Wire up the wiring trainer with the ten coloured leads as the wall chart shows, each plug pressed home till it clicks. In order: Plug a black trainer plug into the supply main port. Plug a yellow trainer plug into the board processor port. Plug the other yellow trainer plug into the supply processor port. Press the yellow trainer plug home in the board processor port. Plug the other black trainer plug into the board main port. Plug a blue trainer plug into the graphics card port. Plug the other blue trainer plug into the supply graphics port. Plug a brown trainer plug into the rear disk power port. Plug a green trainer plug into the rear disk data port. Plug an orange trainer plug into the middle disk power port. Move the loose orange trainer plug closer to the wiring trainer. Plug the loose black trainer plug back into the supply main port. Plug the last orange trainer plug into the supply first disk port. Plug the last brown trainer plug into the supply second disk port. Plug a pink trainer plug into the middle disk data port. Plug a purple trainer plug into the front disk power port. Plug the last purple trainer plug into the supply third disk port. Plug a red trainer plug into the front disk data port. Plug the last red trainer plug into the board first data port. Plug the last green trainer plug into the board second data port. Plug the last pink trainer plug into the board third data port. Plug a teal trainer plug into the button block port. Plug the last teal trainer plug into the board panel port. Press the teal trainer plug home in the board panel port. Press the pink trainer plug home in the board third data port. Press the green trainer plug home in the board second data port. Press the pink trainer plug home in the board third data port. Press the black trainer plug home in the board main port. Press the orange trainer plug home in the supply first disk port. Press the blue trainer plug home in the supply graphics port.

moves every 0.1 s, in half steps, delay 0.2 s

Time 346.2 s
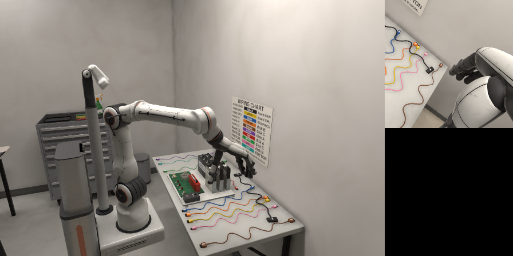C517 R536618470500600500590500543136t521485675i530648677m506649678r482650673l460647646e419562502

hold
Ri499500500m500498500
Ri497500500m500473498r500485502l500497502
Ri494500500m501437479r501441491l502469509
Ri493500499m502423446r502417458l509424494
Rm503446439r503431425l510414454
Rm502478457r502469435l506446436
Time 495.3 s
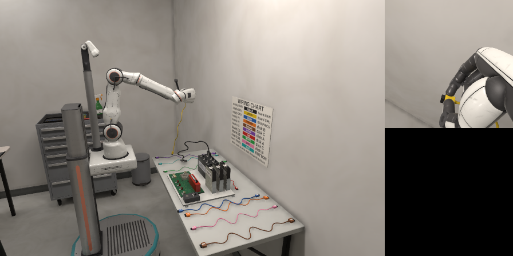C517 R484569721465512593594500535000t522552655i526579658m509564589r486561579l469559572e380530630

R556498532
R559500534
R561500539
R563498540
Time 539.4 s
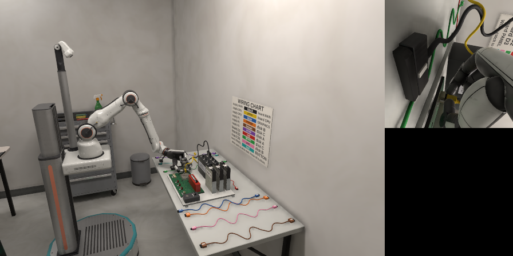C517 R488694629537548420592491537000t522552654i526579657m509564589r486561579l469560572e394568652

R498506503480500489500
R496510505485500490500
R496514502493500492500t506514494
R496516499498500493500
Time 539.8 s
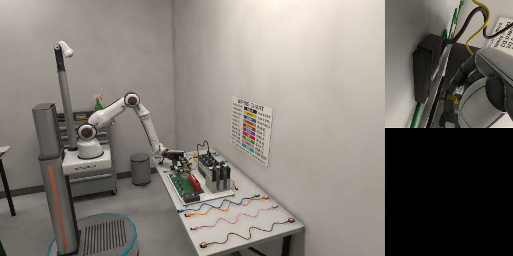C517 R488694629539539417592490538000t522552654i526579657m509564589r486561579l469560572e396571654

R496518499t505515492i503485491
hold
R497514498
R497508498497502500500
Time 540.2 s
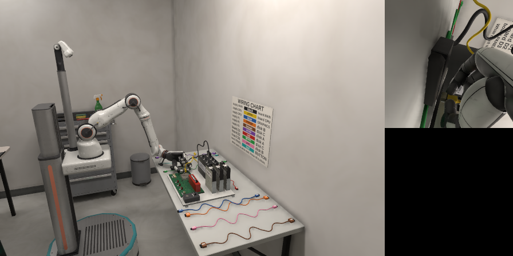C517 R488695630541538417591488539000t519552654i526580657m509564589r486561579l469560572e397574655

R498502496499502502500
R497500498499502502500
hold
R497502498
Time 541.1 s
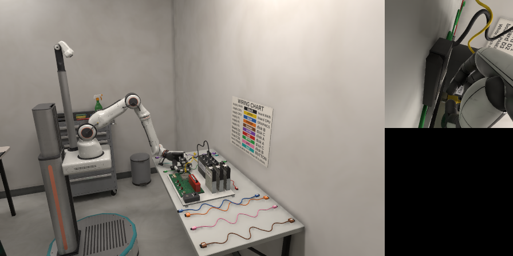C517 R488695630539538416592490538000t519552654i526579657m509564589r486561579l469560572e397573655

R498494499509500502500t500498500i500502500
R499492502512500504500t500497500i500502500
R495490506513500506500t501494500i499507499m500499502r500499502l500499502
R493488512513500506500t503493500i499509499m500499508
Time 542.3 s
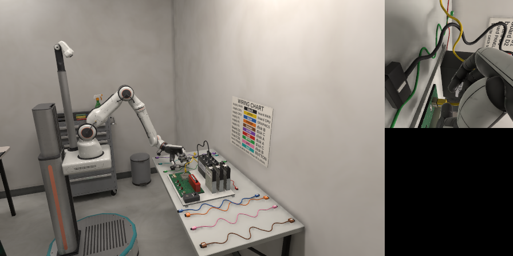C517 R483689637536558427592489536013t524543655i525591656m509562604r486556590l469555582e386559653

hold
R497496500t500497500i499503500
R491490505t500496500i499504500
R480480515
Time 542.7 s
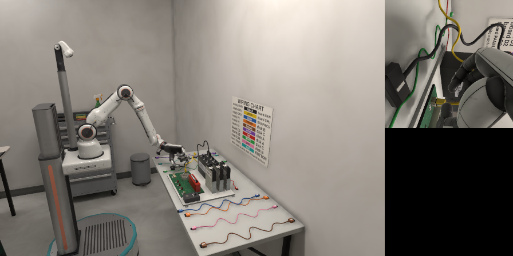C517 R482688638536558427592489536012t524543655i525591656m509561605r486557593l470555585e386558652

R472462529
R466446542
R464432555
R463426563502502501500
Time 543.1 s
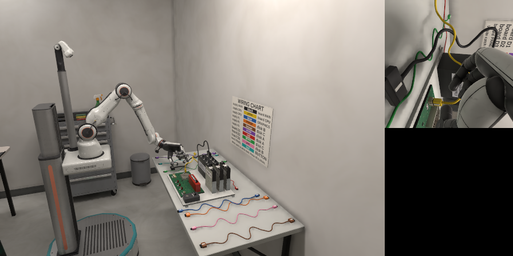C517 R478684641536558427592489537018t524539655i524595656m509562605r486557593l470555585e382554654

R465420569506502502500
R467422571510504503500
R468424572515506504500
R472426574521506506500
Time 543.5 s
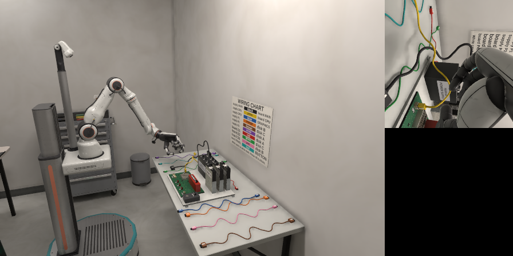C517 R471669654536560429592488536018t524539655i524595656m509562605r486557593l470555585e368545655

R473426578526508506500
R473432578529508505500
R477444577532508508500
R482456570532508508500
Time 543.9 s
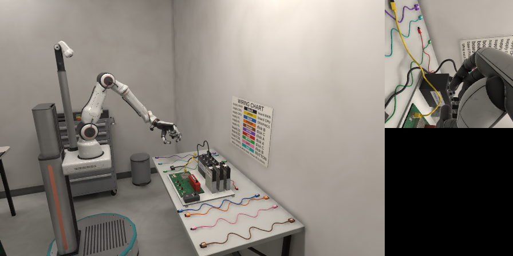C517 R464654671531571437594486531018t524539655i524595656m509562605r486557593l470555585e355537652

R489470555531508506500
R491480544526506506500
R494488526519504505500
R496494518513504503500
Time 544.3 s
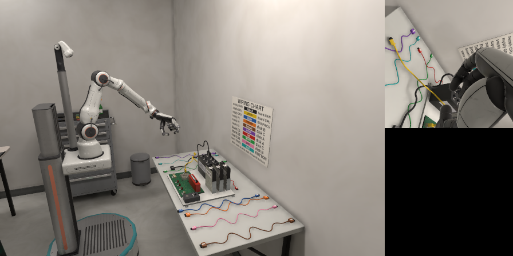C517 R459645687525585453596484522018t524539655i524595656m509562605r486557593l470555585e348535650

R499498507507502501500
R499498502
hold
hold
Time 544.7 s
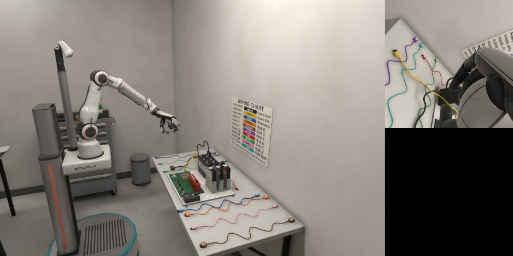C517 R459644692522589461597484518018t524539655i524595656m509562605r486557593l470555585e347534649

B501500500
B509500500
B523501500
B538502500
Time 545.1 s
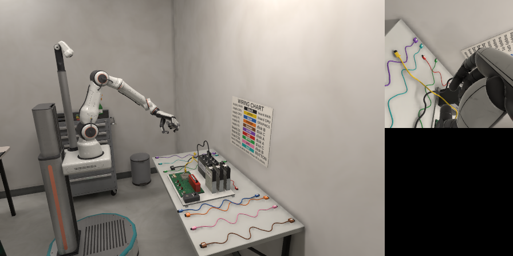C517 R459644692522589461597484518018t524539655i524595656m509562605r486557593l470555585e347534649

B549502500
B554502501
B552502501
B542502500
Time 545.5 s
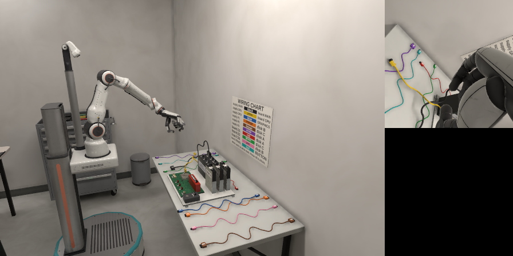C517 R472644697522589461597484518018t524539655i524595656m509562605r486557593l470555585e360534654

B529502500
B514501500
hold
hold
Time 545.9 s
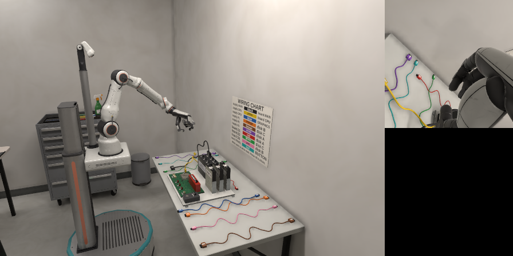C517 R488644704522589461597484518018t524539655i524595656m509562605r486557593l470555585e378534662

hold
hold
hold
hold
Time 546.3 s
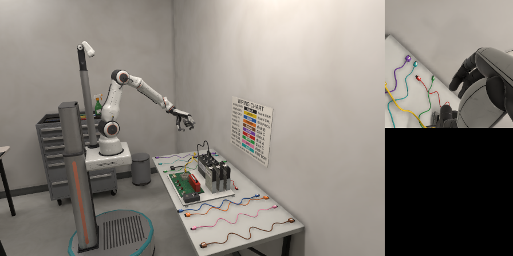C517 R489644705522589461597484518018t524539655i524595656m509562605r486557593l470555585e378534662

hold
R498498509509502502500
R497502523519504502500
R498508532528506504500
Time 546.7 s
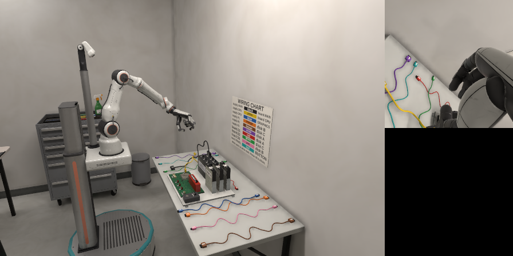C517 R490644705522590462597484518018t524539655i524595656m509562605r486557593l470555585e378534662

R498518534535508507500
R502534532542510508500
R506550528545512508500
R511564522545512508500
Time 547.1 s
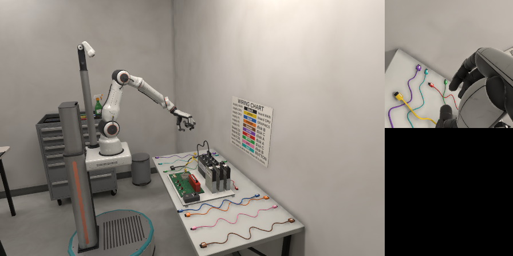C517 R489648714516597481599485509018t524539655i524595656m509562605r486557593l470555585e379534662

R513570516543510506500
R511568506537508504500
R507558501529506502500
R506544499522504502500
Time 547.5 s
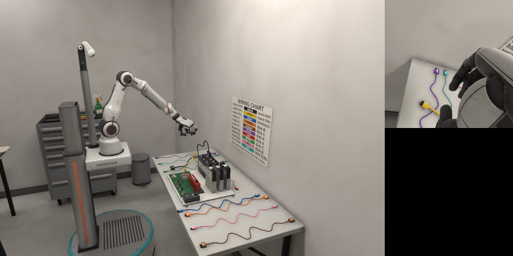C517 R491660720510599508599490498018t524539655i524595656m509562605r486557593l470555585e385537663

R504536498519504502500
R504532495514504501500
R504528495512504502500
R504524498512504502500
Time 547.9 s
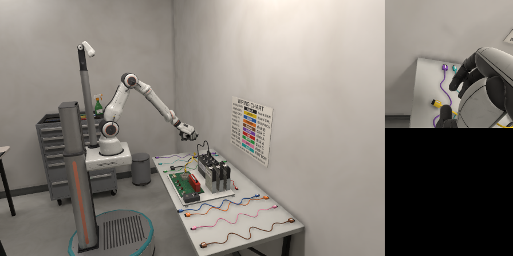C517 R493672721508596526600494493018t524539655i524595656m509562605r486557593l470555585e392540664

R504524498510502500500
R504524495510502500500
R504524495512504502500
R504528495512504502500
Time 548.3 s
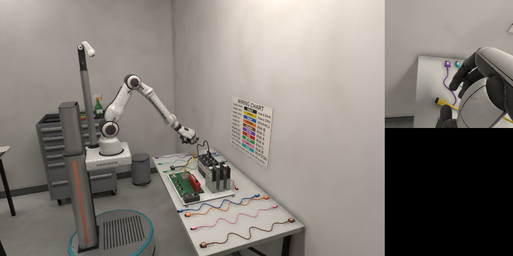C517 R494678721507594532599495491018t524539655i524595656m509562605r486557593l470555585e397542665

R504530495512504502500
R504530495512504502500
R504528495512502502500
R501524496510502500500
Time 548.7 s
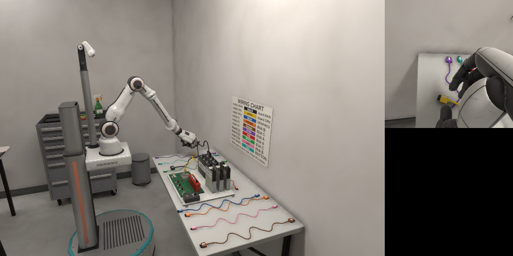C517 R495683721507592539599498488018t524539655i524595656m509562605r486557593l470555585e402546666

R501518496507502501500
R500512497506502499500
R500508497
hold
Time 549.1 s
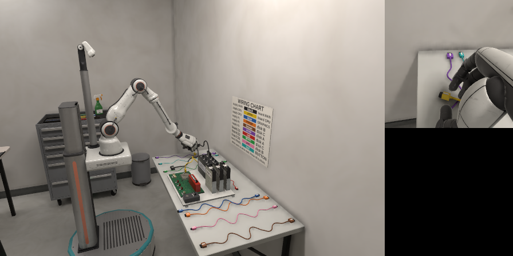C517 R496689721506589545599500487018t524539655i524595656m509562605r486557593l470555585e407549666

R498500499502500501500
hold
hold
R514502498500498500500t500501500i500498500
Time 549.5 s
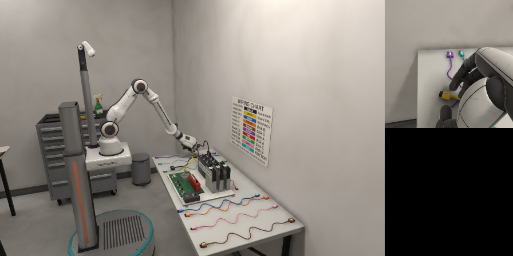C517 R496690721506588547599500487018t524539655i524595656m509562605r486557593l470555585e408550667

R528508497500496500500
R534518496500494500500
R528526497500494497500t500501500
R520528498
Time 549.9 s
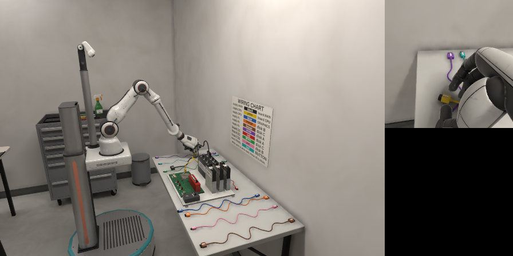C517 R500692721505588547599501489017t524540655i524594657m509562605r486557593l470555585e410552666

R510526497
R502518497
R498514499500500500500
R498508499
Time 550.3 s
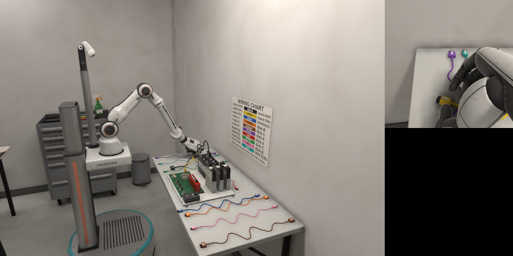C517 R504697721504588547600500491016t524540655i524593657m509562605r486557593l470555585e416557667

R498504499
hold
hold
hold
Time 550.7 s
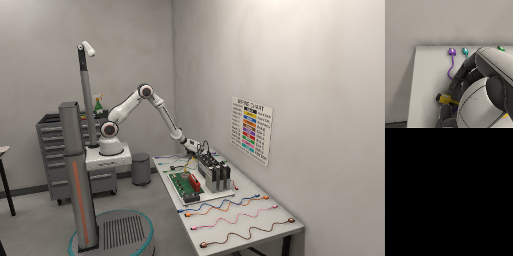C517 R504700721504588546600500491016t524540655i524593657m509562605r486557593l470555585e417559668

Rt500504500i500495500
hold
Ri501495500
Rt500502500i501495500
Rt500502500i501495500
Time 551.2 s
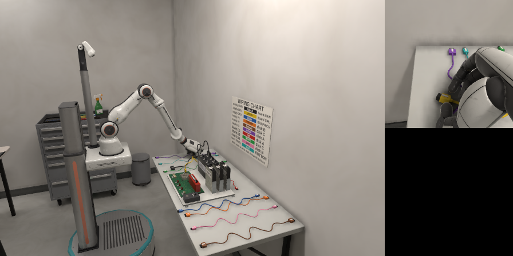C517 R504700721504588546600500491011t524543655i525590657m509561605r486557593l470555585e417559668

Rt500502500i500495500
Rt500503500i500495500
Rt500504500i500495500
Rt500504500i501494500
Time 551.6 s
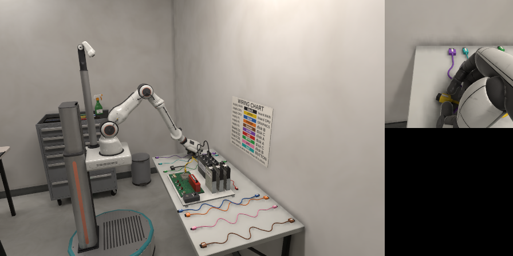C517 R504700721504588546600500491006t524546655i525584657m509561605r486557593l470555585e417559668

Rt500500499i501494500
Rt500499499i501494499
Rt500501499i500497499
Rt501504499i500498498m500500499l500500499
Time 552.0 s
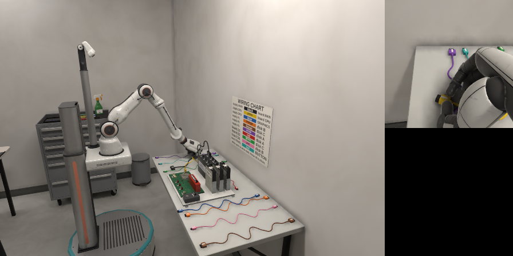C517 R504700721504588546600500491002t524547655i526579658m509561605r486557593l470555585e417559668

Rt501506498i500497498m500500496r500501496l500500497
Rt501507497i501496497m500500495r500500496l501500496
Rt500504499i500498499m500500495r500500496l501501496
Rt500503500i500499500m500500495r500500496l501501496
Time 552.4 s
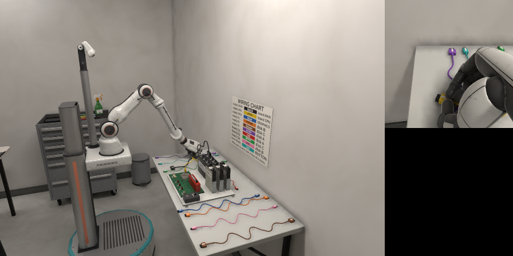C517 R504700721504588546600500491000t525551654i527575655m509561603r486557591l470556583e417559668

Rt500500501i500501501m500500496r500500496
Ri500500501m500500496r500501496l500501497
Rt500500501i500499501m500501497
Rt499504501i499500502m500500509r500500508l500499507
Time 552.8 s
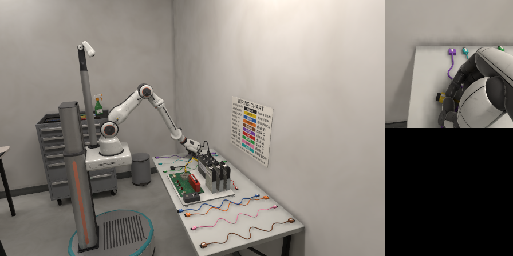C517 R504700721504588546600500491000t525554653i527574655m509562597r486557586l470557578e417559668

hold
Rt500505500
Rt500501499i500498499
Rt501502498i501496498m500501499r500500499l500500499
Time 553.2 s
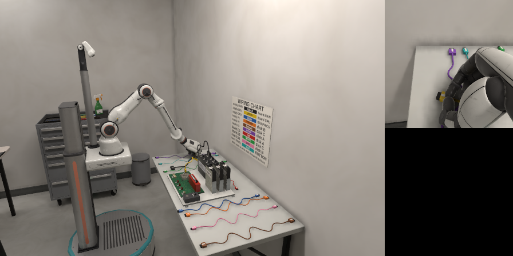C517 R504700721504588546600500491000t524556655i526575657m509561604r486557593l470556584e417559668

R498502499m500500496r500500496l501500496
R498504499m500500495
R498504499m500500495r500500496l501501496
R498504499m500500496r500500496l500501497
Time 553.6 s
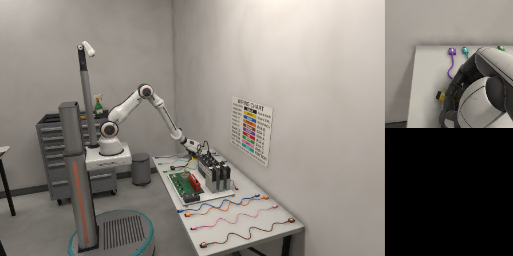C517 R504700721504588546600500491000t524556654i527573657m509562603r486557592l470556583e417559668

R498506499t500504499i500497499m500500496r499501496l500501497
R498506499m500500496r499501496l500501497
Ri500497499m500500496r500501496l500501497
Rt501506498i501496499m500500496r500501496l500501497
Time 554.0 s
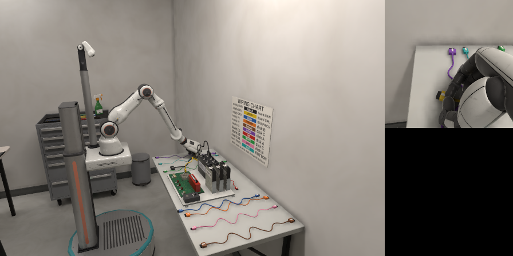C517 R504701721505588547600499491000t524555654i527572656m509562596r486557586l470557578e418559668

Ri501496498m500501496l500501497
Rt501507497r499502498
Rm500502498r499502498l500501498
hold
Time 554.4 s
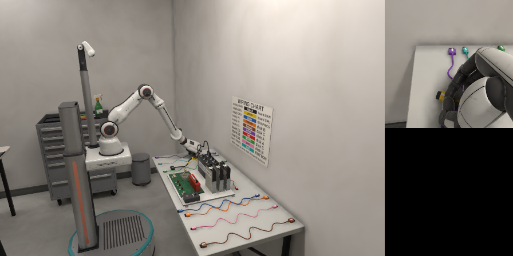C517 R504701721505588547600499491000t525555654i527572655m510563591r486558582l469559574e418559668

Rm500501499r500502498
hold
R498502499t500504498i500499499m500499501r500500501l501499501
R498496499500500500500t500496500i499508501m500497505r500500504l501498505
R498490499t500487502i497518501m499499509r500499508l501497509
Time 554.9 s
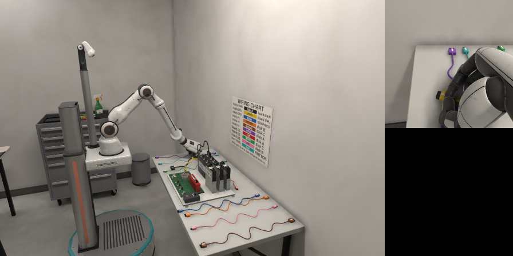C517 R504701721505588547600499491000t525555654i527572655m510564589r486561579l469559572e418559668

R498488499t500484503i497519501m499499512r500498507l501497510
R501492498t500489501m499500509r500498505
R506496499500498500500m500500507r500500503
R508496499r500500503l501500502
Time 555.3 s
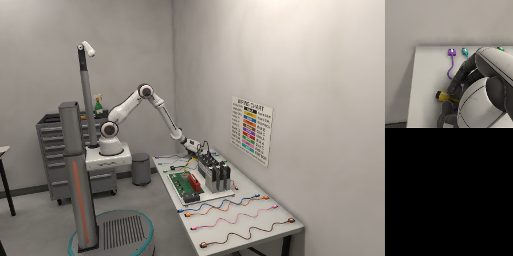C517 R504700721505588547600499491004t525548655i525585656m509562597r486560586l469556579e417558668

R507496501500498500500t500500499r500500503
R504496501
R501498498r500499502
hold
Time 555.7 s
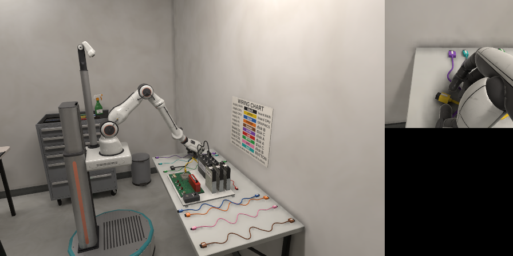C517 R506699721504588546600500492016t524540655i524593656m509562605r486559591l470555585e417559667

Rr500499501
Rr500499501
hold
hold
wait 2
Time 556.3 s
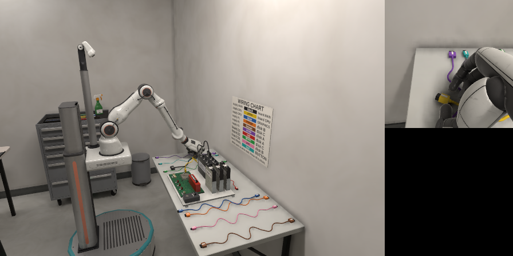C517 R506699721504588546600500492016t524540655i524593656m509562605r486557594l470555585e418559667

R499498502
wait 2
R498498499502500501500
R498500499501500506500
R500502500503502510500
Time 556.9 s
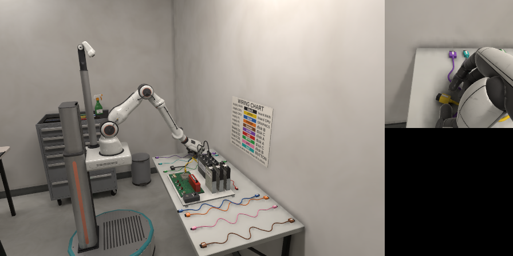C517 R506699721504588547600500493016t524540655i524593656m509562605r486557594l470555585e418559667

R502504501504504514500
R501506498503506515500
R500504497500506513500
R501500498499504507500
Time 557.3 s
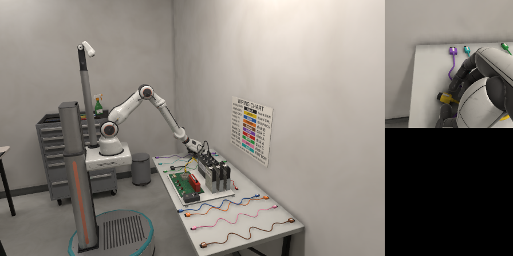C517 R506700722497587548599508491016t524540655i524593656m509562605r486557594l470555585e418560667

R501498498499502504500
hold
hold
hold
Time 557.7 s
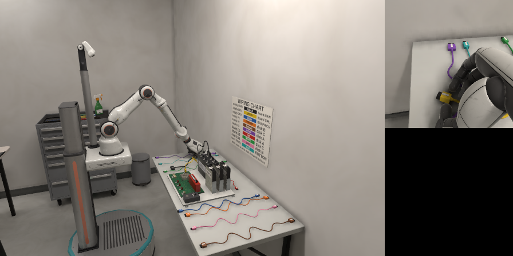C517 R506701722494587548598514488016t524540655i524593656m509562605r486557594l470555585e419560667

Rt500505500i501495500
hold
Ri501495500
Rt500502500i500495500
Ri500495500
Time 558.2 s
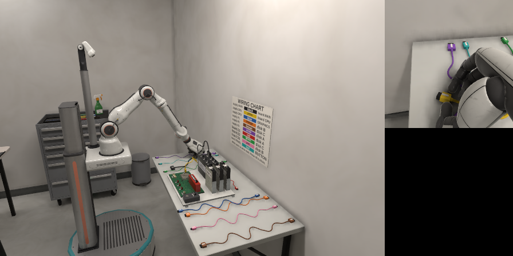C517 R506701722494587548598514488010t524545655i525589657m509562605r486557594l470555585e419560667

Rt500502500i500495500
Rt500503500i501495500
Rt500504500i500501500
Rt500504500
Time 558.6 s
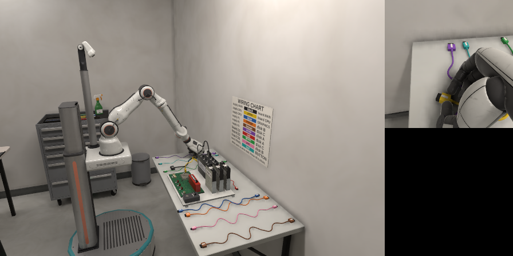C517 R506701722494587548598514488005t525547655i525584657m509562605r486557594l470555585e419560667

Rt500501499i500497499m500500499r500500499l500500499
Rt500502498i501493498m500500496r500500496l500501497
Rt500504497i501491496m500499495l501500496
Rt501506497i501493497m500500495r500500496l501501496
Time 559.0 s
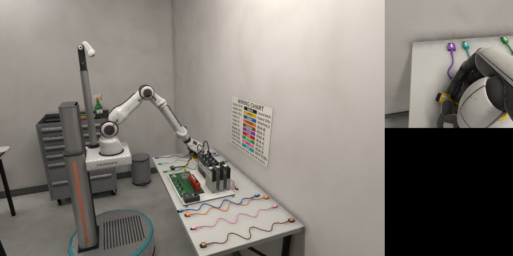C517 R506701722494587548598514488003t524548655i525584657m509562605r486557593l470555585e419560667

Rt501508497i501493497m500500495r500500496l501501496
Rm500500496r500500496l501501496
Rm500500496r500501496l501501497
Rm500500496r500501496l500501497
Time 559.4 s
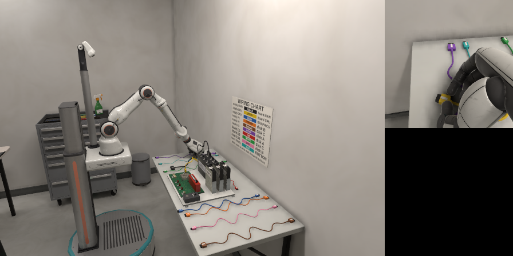C517 R506701722494587548598514488004t524547655i526582657m509562599r486557588l470556580e419560667

hold
R496500502501500498500m500500496r499501496l500501497
R494502501501500493500
R494502501500500487500m500501497r499501497l500501497
